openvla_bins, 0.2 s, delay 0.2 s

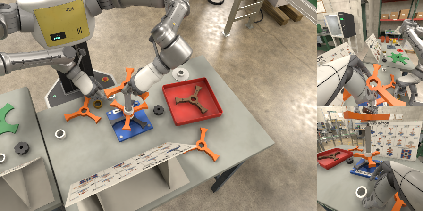R -250 -60 1152, 43 27 86, 46 75 -47, 34, tips 13 16 134, 17 86 135, 7 47 80, -11 43 71. L -111 -70 924, -51 21 83, 53 -68 50, 26, tips 13 -19 134, 16 -73 135, 7 -48 68, -11 -46 60. Base. Camera 997, 6 -56 -83

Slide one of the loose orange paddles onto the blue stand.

132 130 137 128 128 128 84 128 128 128 128 128 128 128 128 128 128 128 128 127 133 133 128 128 128 29 128 128 128 128 128 128 128 128 128 128 128 128 128 128 128
